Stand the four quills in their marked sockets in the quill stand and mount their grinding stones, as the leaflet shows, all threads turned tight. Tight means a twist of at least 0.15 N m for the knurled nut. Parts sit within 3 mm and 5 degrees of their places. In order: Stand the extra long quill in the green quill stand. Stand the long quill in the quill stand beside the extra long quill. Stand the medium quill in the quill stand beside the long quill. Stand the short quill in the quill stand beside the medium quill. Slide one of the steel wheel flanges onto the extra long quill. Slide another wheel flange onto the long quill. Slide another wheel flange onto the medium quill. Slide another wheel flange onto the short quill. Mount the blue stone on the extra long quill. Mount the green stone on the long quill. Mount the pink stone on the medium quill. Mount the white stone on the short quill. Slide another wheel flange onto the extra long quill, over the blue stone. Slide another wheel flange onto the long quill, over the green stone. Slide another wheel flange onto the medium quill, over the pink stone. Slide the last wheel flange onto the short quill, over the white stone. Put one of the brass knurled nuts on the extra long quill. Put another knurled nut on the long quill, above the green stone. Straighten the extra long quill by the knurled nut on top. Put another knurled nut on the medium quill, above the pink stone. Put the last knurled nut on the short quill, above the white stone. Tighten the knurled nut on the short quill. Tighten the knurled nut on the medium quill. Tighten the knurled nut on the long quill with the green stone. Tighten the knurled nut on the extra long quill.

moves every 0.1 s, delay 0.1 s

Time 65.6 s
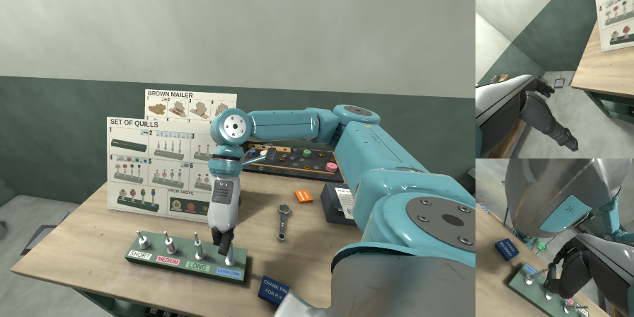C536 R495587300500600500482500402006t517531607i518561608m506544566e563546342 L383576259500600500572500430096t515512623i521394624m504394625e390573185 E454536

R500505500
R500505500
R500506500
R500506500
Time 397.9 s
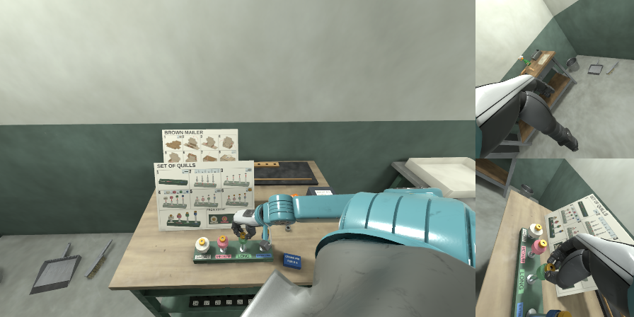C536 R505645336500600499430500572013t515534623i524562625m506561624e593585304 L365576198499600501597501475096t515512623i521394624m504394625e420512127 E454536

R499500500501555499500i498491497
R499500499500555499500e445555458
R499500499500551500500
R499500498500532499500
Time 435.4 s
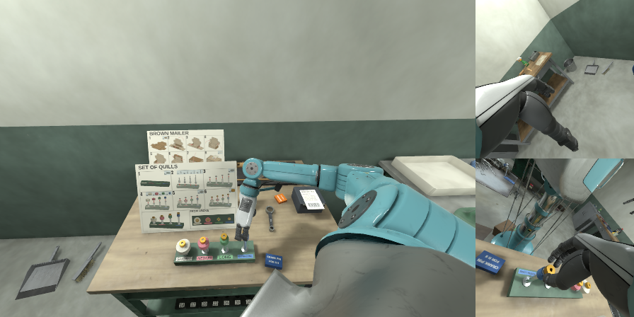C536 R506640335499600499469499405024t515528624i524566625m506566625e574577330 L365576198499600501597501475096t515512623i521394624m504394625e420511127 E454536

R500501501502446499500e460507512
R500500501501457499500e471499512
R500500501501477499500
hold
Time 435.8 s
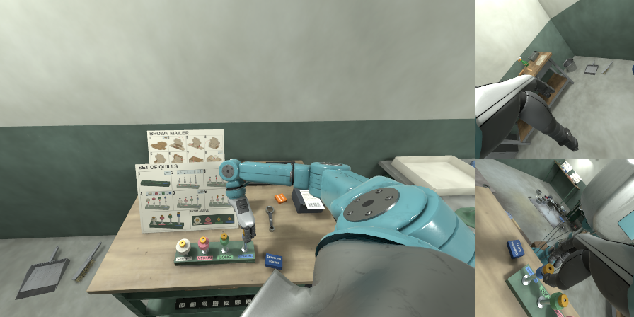C536 R506639336500600499537500407024t515528624i524566625m506566625e558579336 L365576198499600501597501475096t515512623i521394624m504394625e420511127 E454536

hold
hold
R500500500500501500500t500505500i500495500m501496500
R500500500500502500500
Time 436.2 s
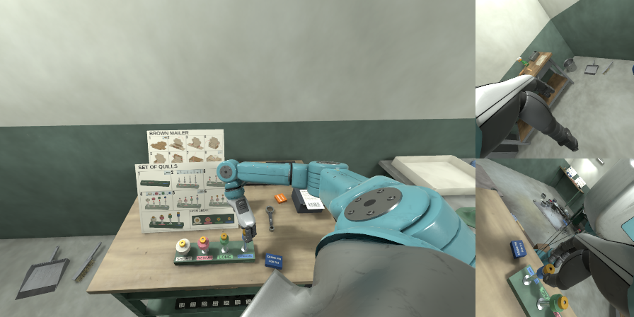C536 R506639336500600500537500407022t515529624i524565626m506566625e558579336 L365576198499600501597501475096t515512623i521394624m504394625e420511127 E454536

R501500500500503500500i500495500m500496500
R501500500500507500500i499498499m499500500
R500501500500524500500t501507498i499497499m500499499
R500501500500543500500t502512496i499495498m500496498
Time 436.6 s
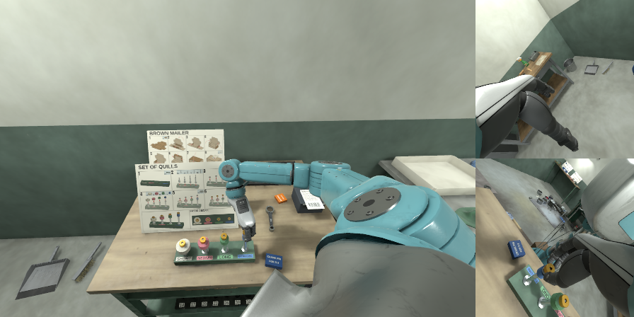C536 R506639336500600500521500402016t515532624i524562625m506563625e561578335 L365576198499600501597501475096t515512623i521394624m504394625e420511127 E454536

R501500500500552500500t502513496i499494498m500495498
R501500500500554500500t502513496i499493498m500494498
R500500500500555500500t502514495i498492497
R500499500500555500500m499494497e539463492
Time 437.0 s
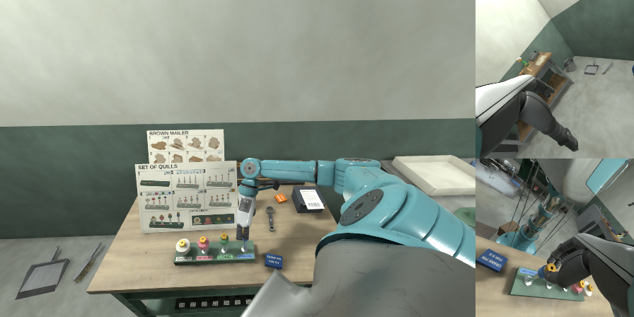C536 R506640336501600500446501416013t514534624i524561625m507562624e577571331 L365576198499600501597501475096t515512623i521394624m504394625e420511127 E454536

R500500500500555501500t503515495i498491497m499492497
R500500501500552501500
R500499500500541501500
R499499499500529501500
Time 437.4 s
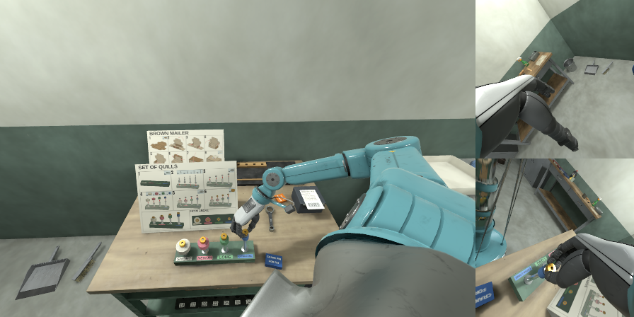C536 R506640336501600500406501466013t514534624i524561625m506561624e586558330 L365576198499600501597501475096t515512623i521394624m504394625e420511127 E454536

R499500499500524501500
R500500500500522500500t503513496i499493498m500495498
R501499499500522500500t503510497i499494499m500496499
R500500499500523500500
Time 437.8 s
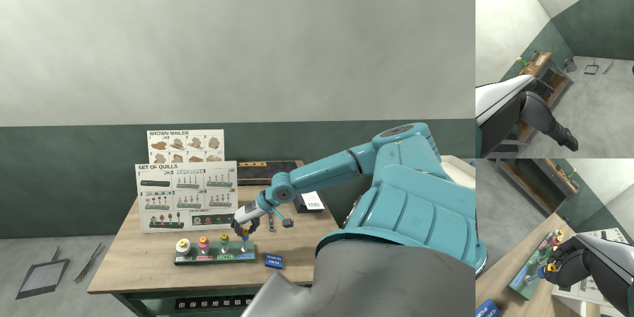C536 R506640336501600500400501505013t515533624i524561625m506561624e589551330 L365576198499600501597501475096t515512623i521394624m504394625e420511127 E454536

R499500499500523500500
R499500500500524500500t502510497e504507496
R500500501500524500500e506514492
R500500501500531500500t502509498i499495498m500497499
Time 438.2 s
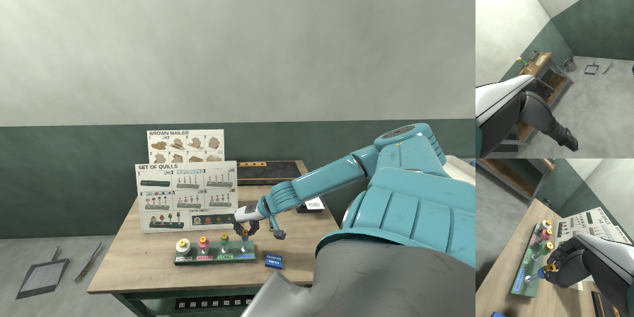C536 R506640335501600499408501538013t515533624i524561626m506561625e590553328 L365576198499600501597501475096t515512623i521394624m504394625e420511127 E454536

R500500501501543500500t502510497i499494498m500496498
R500500501501551500500t502512497
R500500500500554500500t502513496i498494498m500495498
R499500500500555500500
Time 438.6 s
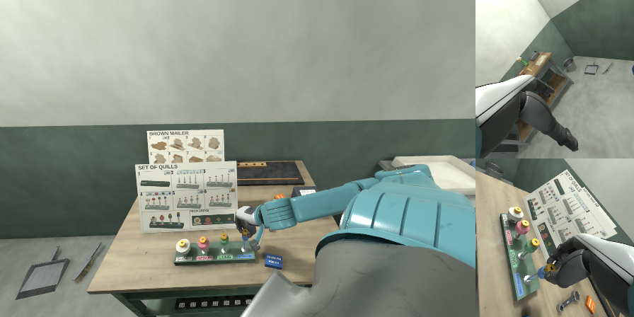C536 R506640336500600500454500589013t515533624i524561625m506561624e591578315 L365577198499600501597501475096t515512623i521394624m504394625e420511127 E454536

R499500499500555499500
R498500498500542499500t503512496
R498500498500521499500
R499500499
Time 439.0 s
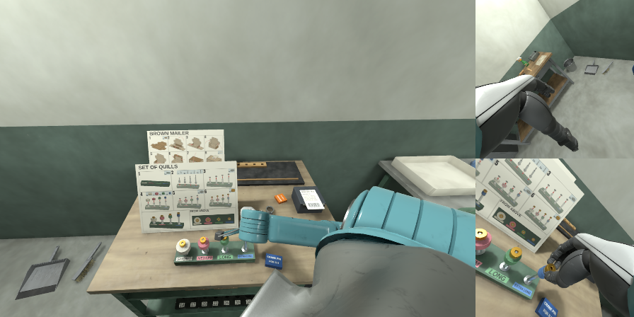C536 R507640336500600500511500599013t515533624i524561625m506561624e577600304 L365577198499600501597501475096t515512623i521394624m504394625e420511127 E454536

Rt502508498i499495499m500497499
hold
hold
Rt501508498
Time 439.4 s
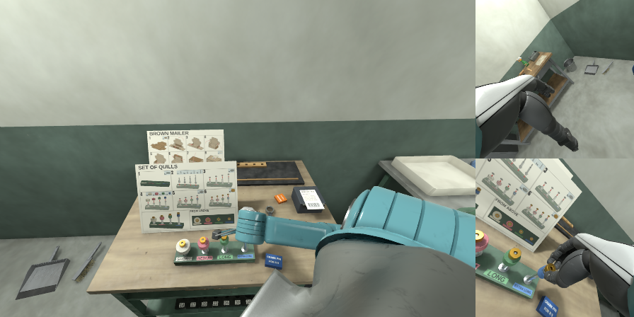C536 R506640336500600500511500599014t515533624i524561626m506561625e576600304 L365577198499600501597501475096t515512623i521394624m504394625e420511127 E454536

R499500500
Rt501507498m500498499
R499500500i500496498
hold
Rt501506498
Ri499497499
R500499500500499500500t500502500i499499500m500499500
R500499500500497500500t500499500i500501500m500501500
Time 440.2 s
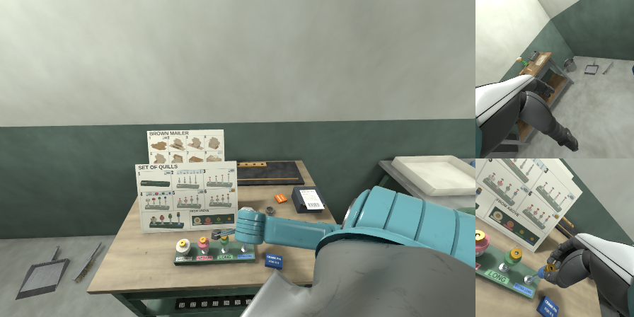C536 R506640336500600500511500599014t515533624i524561625m506561624e576600304 L365577198499600501597501475096t515512623i521394624m504394625e420511127 E454536

R500500500500493500500t500499500i500501500m500502500
R500500500500486500500t500498500i500502500m500502500
R501500500500470500500t500498500i500502500m500503500
R501500500500456501500t500498500i500502500m500503500e539443529
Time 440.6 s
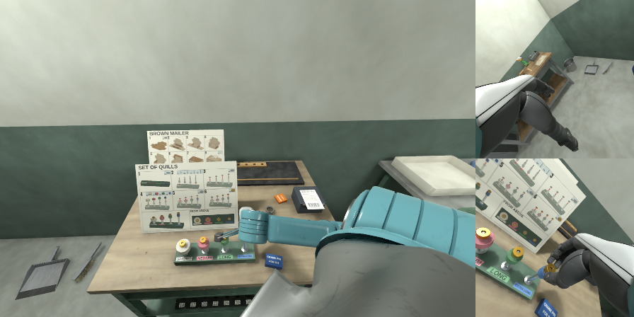C536 R506640336501600500494500600018t515530624i524563625m506564625e583594307 L365577198499600501597501475096t515512623i521394624m504394625e420511127 E454536

R500500500500449501500i500502500m500501500
R500500500499447500500t500499500
R500500499499446500500t500499500m500499500
R499500499499448500500m501500500
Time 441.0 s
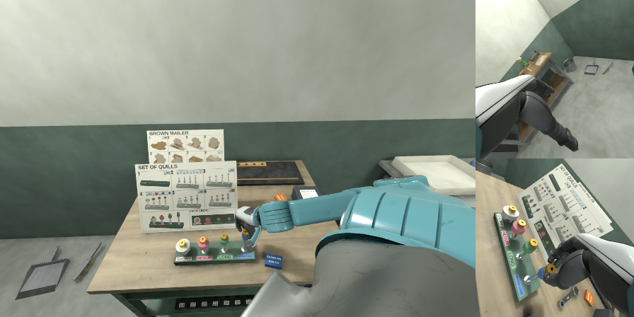C536 R506640336501600500428500569022t515529624i524565625m506565625e592563323 L365576198499600501597501475096t515512623i521394624m504394625e420511127 E454536

R500500500499459501500
R500499502499470501500t500499500i500501500
R501499501499475500500m500501500
R501499501500477500500m500501501
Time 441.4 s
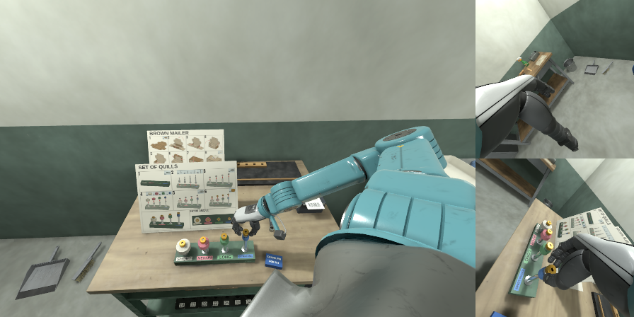C536 R506640335501600500403501525023t515528624i524566625m507565625e590552328 L365576198499600501597501475096t515512623i521394624m504394625e420511127 E454536

R500500501500477501500
R500500500500476500500
R500500499500475500500
R499500499500474500500
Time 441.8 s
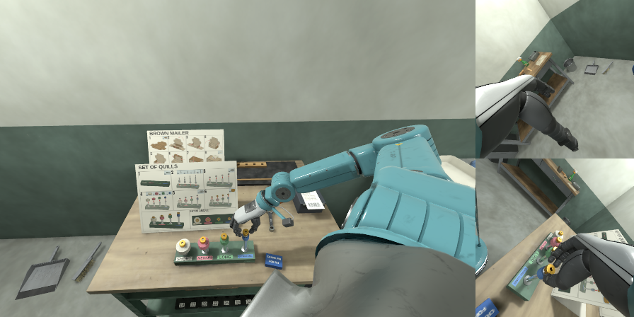C536 R506640336501600500401501486024t515527624i524567625m507566626e589554329 L365576198499600501597501475096t515512623i521394624m504394625e420511127 E454536

R499500500500470500500
R500500500499460500500
R500500499499451500500
R499500500500447501500
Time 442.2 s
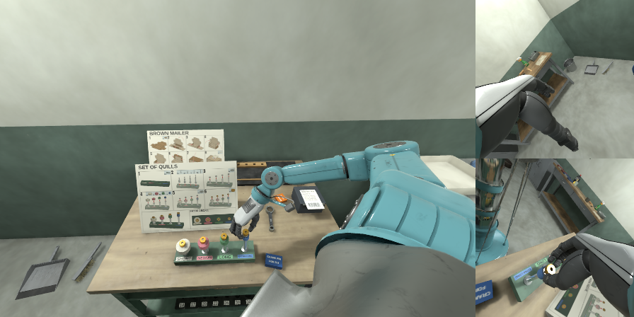C536 R506640336500600500420500439024t515527624i524567625m507566626e583568329 L365576198499600501597501475096t515512623i521394624m504394625e420511127 E454536

R500500500500446500500
R500500500500446499500e457520513
R500500500501447499500
R500501501502447499500
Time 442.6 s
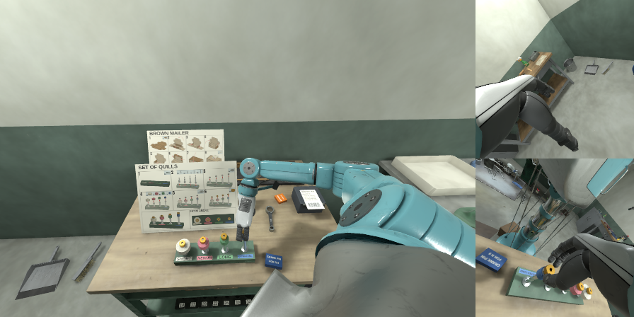C536 R506640335499600499487499401024t515527624i524567625m507566626e566577334 L365576198499600501597501475096t515512623i521394624m504394625e420511127 E454536

R500501501501455499500
R500500501501475499500
R501500501501492499500
R501501500
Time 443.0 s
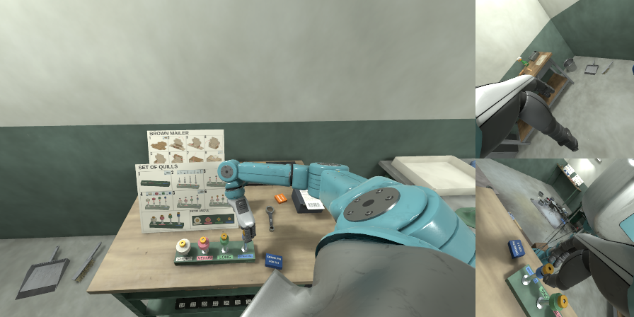C536 R506640336500600500537500407024t515527624i524567625m507566626e558580335 L365577198499600501597501475096t515512623i521394624m504394625e420511127 E454536

hold
hold
hold
R501500500
hold
